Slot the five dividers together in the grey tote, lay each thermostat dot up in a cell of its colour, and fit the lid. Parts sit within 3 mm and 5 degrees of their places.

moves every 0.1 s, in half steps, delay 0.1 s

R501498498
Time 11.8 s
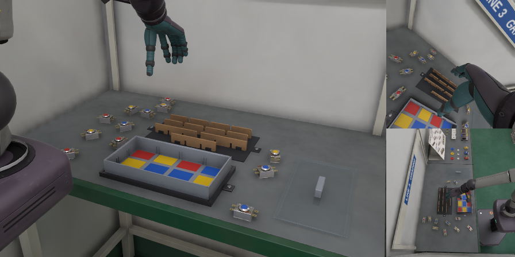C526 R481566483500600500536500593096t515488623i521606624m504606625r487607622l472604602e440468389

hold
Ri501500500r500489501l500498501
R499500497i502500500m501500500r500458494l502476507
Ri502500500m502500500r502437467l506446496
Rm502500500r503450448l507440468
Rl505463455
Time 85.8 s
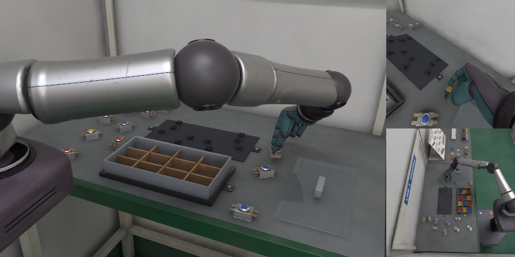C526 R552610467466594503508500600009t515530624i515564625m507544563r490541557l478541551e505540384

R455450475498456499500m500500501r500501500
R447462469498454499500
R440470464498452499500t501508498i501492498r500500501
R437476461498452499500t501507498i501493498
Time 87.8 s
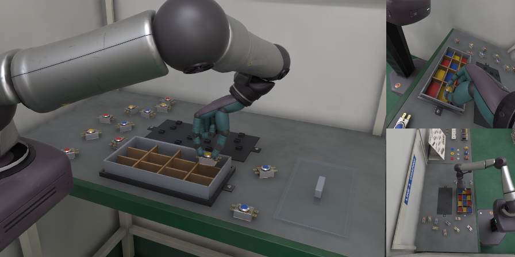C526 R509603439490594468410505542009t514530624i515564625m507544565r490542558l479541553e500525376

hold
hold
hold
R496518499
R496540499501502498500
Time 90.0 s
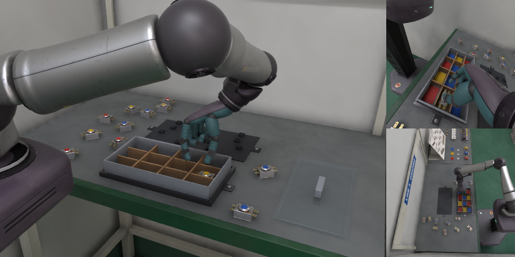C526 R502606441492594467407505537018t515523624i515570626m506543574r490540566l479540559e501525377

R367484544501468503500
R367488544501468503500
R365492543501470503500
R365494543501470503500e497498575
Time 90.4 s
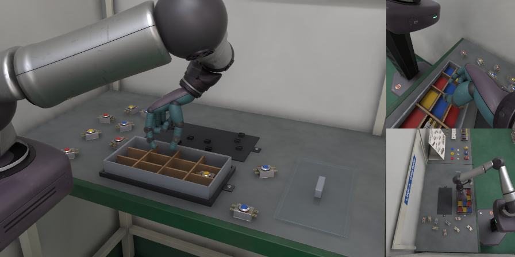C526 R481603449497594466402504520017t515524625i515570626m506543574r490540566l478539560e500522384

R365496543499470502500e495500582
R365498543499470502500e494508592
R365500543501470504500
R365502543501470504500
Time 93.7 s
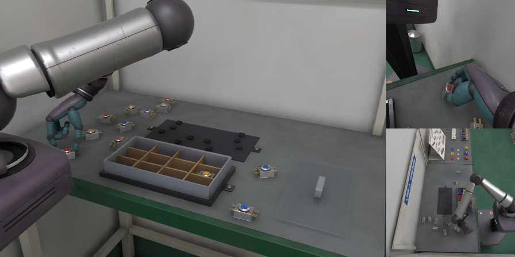C526 R420617468511594468405500469013t515527625i515567626m506543574r490540566l478539560e489532434

Rt500510497i501488497m500501498r500500498l501500498
Rt500511497i501487497m500500497r500500497l501500497
Rt500509498i501489497m500500497r500500497
Rt500511497m500500497r500500497l501500497
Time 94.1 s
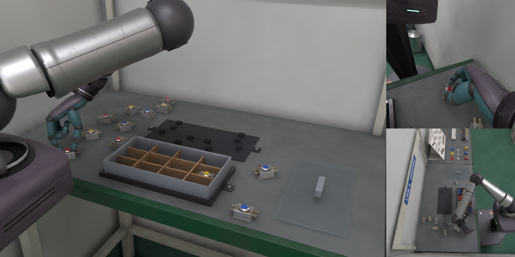C526 R420617468511594468405500469009t516530624i515564625m506543571r490540564l479539558e489532434

Rt500512497i502487496m500500497r500500497
Rt500513496m500500497r500500497l500500498
Rm500500497r500500497l500500498
hold
Rm500500497r500501497l500501498
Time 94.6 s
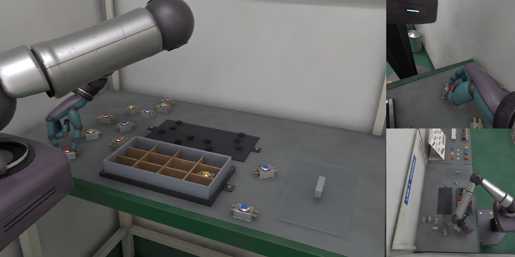C526 R420617468511594468405500469009t516530624i515564625m506544567r490540559l479539554e489532434

R501488498
R501462498e504486489
R516436488500508500500t501511497i502488496m500501498r500501499l500501499
R546420475500522500500t500506498i501493498
R580424460500536500500t500505499i501494499r499502500l500501499
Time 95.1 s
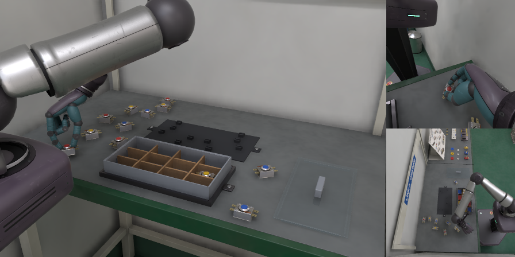C526 R421611468510594468404500471009t515530624i515564625m506544564r490541557l478541552e491528429

R607440448499544502500m500500501
R621458442499546502500l500500501e541464343
R629472438500546500500t501507499i501493498e531474342
R629482436498546499500t501508498i501492497l501500500
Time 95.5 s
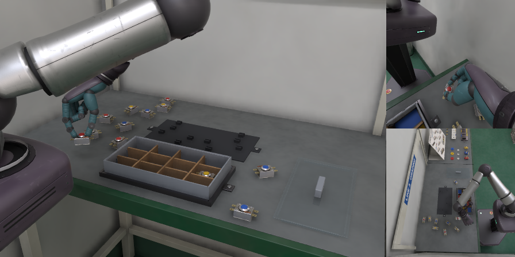C526 R435602461503594466400500491009t515530624i516563626m506544564r490543557l478541552e497522411

R629490436498546499500t501507498i501493498m500501499r500500499
R629498436500546500500t500505498i500495498m500501500
R629506436500546500500m500500501r501500500
R617514441500542500500r500500501l500500501e494506393
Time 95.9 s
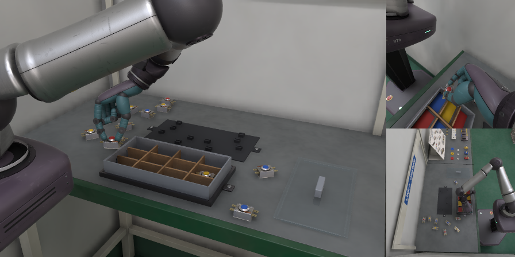C526 R456600451494594467402500517010t515529624i515563625m507545563r490543557l479541552e499519387

R595524450498536499500e496514419
R565526466499526497500t501507499i501494499
R535518482t501506499i501495499
hold
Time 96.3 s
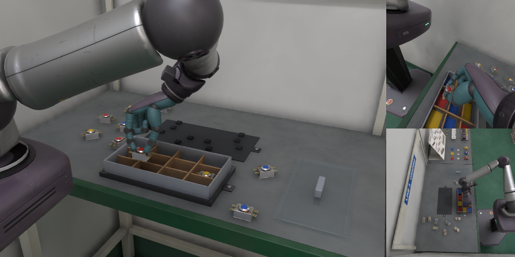C526 R472603443487594468408500538010t515529624i515563625m507545565r490543558l478541552e498520372

R503502497500502500500
R499500497500500500500
hold
hold
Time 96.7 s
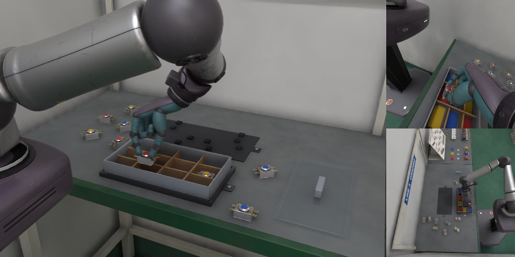C526 R474604442486594469409500541010t515530624i516564625m507545565r490543558l478541553e498521370

hold
R496498501
hold
hold
hold
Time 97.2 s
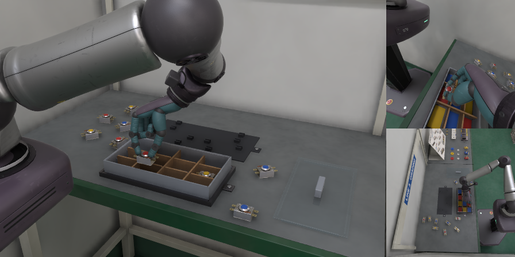C526 R474604442486594469409500540010t515530624i516564625m507545565r490543558l478541553e498520371

hold
R496522501500502500500
R496542501500504500500
R496558501
R498558499m500500501
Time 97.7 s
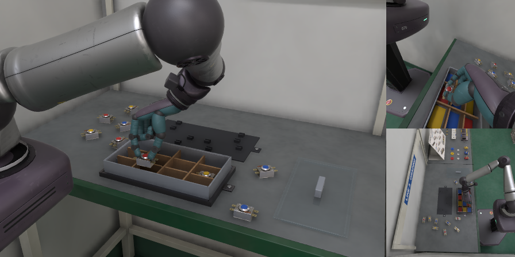C526 R474607442486594469409500541010t515530624i516564625m507545565r490543558l478541553e499522371

R498546499t500503499i500497499m500500502r500499502l501500501
R498530499t500499500i500501500m500498504r500498504l501498503
Rt500496500i500504500m500499508r500498507l501498506
R498506499t500495500i500505500
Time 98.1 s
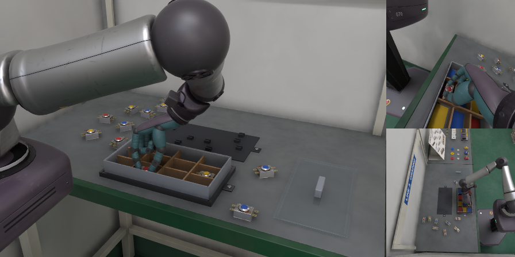C526 R474615442485594469409500542009t515529624i515564625m507544567r490541560l479541554e500526373

Rr500500504l500500504
R498500499m500500502
Ri499501500r500500501
hold
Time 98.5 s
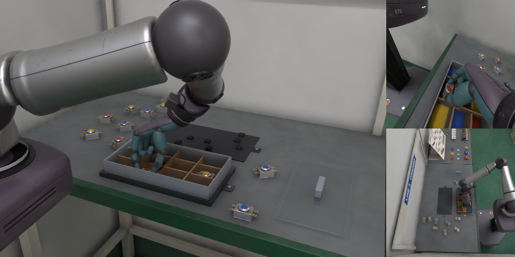C526 R474616442486594469409500542015t515525624i516568625m507543573r490541566l479539560e501526373

R498486499i499503501
R498462499
R488442517
R474438550500498500500e496476532
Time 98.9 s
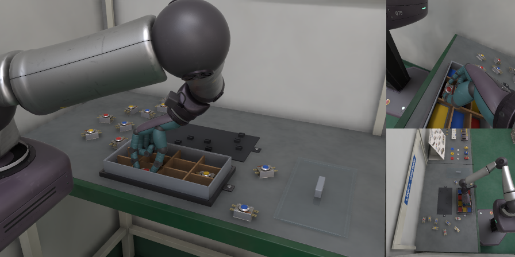C526 R474614442485594469409500542017t515525624i515570626m507543574r490540566l479539560e500525373

R456448585500496500500i500499499e504488566
R447462607500494500500e508500595
R442474618500492500500e507508611
R439482621500492500500
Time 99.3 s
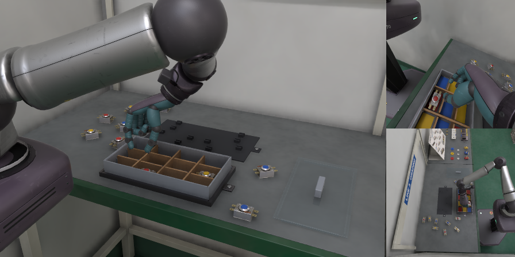C526 R468605455486594469408500540017t515525624i515569625m507543574r490540566l479539560e500523385

R438488623500492500500
R437490625500494500500
R438494623502494501500
R438496623502494501500
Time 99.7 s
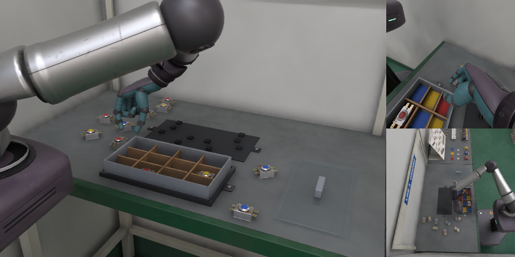C526 R459603473488594468407500536017t515525624i515569625m507543574r490540566l479539560e500525401

R438498623503492499500
R440500624501492498500e458534625
R438502623501492498500
R438504623500494500500
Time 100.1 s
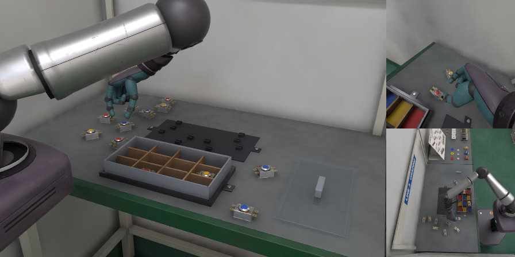C526 R450602494489594467405500532017t515525624i515569625m507543574r490540566l479539560e495528421

R438508623502494501500
R441512622502494501500
R445520608502494501500
R455524589501494498500
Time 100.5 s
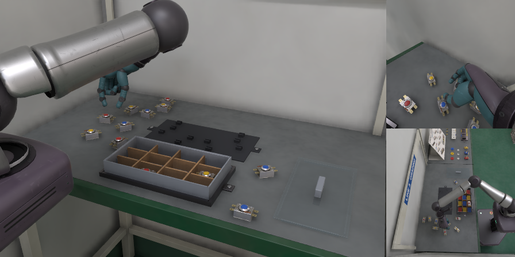C526 R439604516490594467404500529017t515525624i515569625m507543574r490540566l479539560e481537446

R468524561
hold
hold
R499500502502500501500
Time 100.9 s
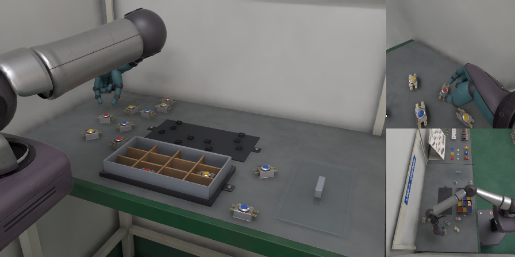C526 R434607526491594466404501526017t515525624i515569625m507543574r490540566l479539560e474541454

hold
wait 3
R501498496
R503498497
hold
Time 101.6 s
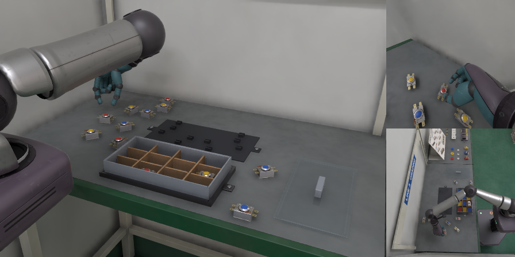C526 R434608527491594467404500526017t515525624i515569625m507543574r490540566l479539560e474542454

hold
hold
hold
R493520487500498500500
R488540477500496500500
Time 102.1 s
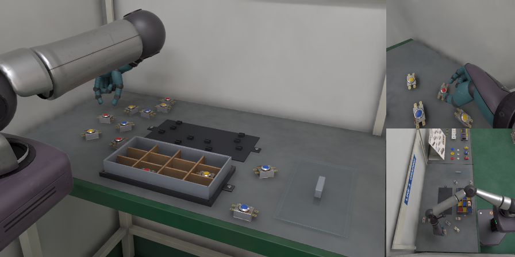C526 R434608527491594467404500526017t515525624i515569625m507543574r490540566l479539560e474542454

R490552478
R494548486
R498534493
R499520497
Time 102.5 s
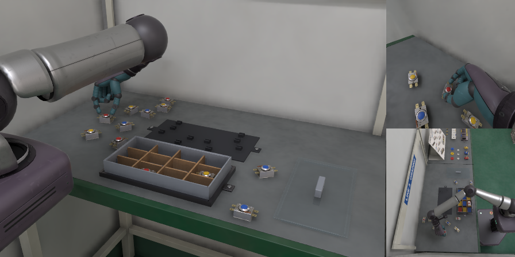C526 R433616524492594467403500525017t515525624i515569625m507543574r490540566l479539560e475545453

hold
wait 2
Rt500504500i500496500
hold
Ri500501500
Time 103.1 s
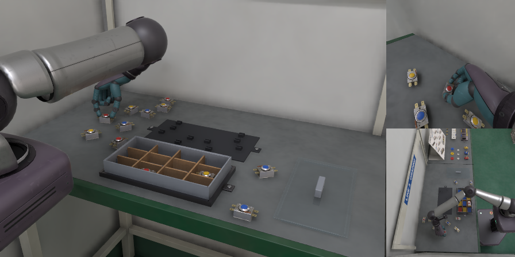C526 R433617524492594467403500525015t515526624i515568625m507543574r490540566l479539560e475545453

Rt500501500i501498500
Rt500507498i501492498m500501498r500500498l500500498
Rt500506499m500500497r500500497
Rt500506499m500500497r500500497l501500497
Rt500505499i501494499m500500497r500500497
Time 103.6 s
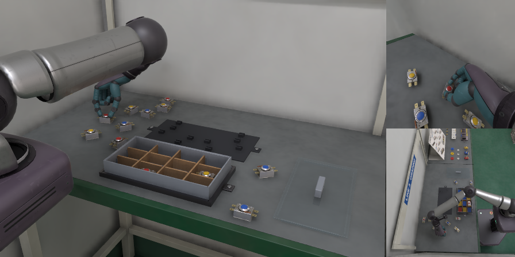C526 R433617524492594467403500525009t516530623i516565624m507544572r490540565l478539558e475545453

Rt500507498i501492498m500500497r500500497l501501498
Rt500508498i501491498m500500497r500500497l500500498
Rt500509497i501490497m500500497r500500497l500500498
Rt500510497i501489497m500500497l500500498
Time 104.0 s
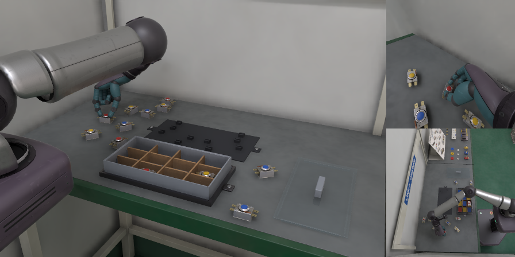C526 R433617524492594467403500525009t516530624i516564625m507543569r490540561l479540555e475545454

R501496496m500500497r500501497l500501498
R501474496e503492499
R502448492m500501498l500501498e509480490
R517426472500502500500t500506498i501493498r500501498
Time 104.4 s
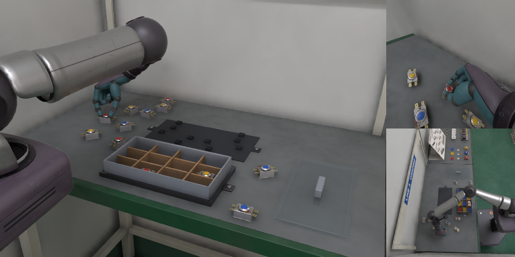C526 R433616524492594467403500525009t516530624i515564625m507544565r490541558l478541553e475545453

R533420448501504503500t500502499i501497499l500501499
R553434420501508503500r500501500
R562450404501510503500m500500501l501500501
R569466394501510503500t500503500
